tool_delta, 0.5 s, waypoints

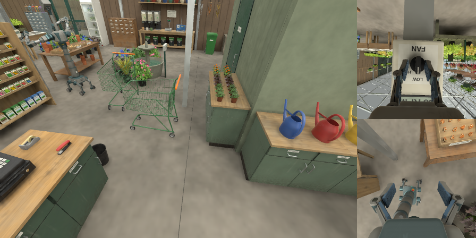R -2829 706 3865, -44 89 12, 25 -1 97, 96. L -3274 711 3492, -86 50 13, -15 0 -99, 39. Base. Camera 1985, 2 62 78, 100 -3 0

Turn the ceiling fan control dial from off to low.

R500499500500500500500 L502501433500511500556 B500500500
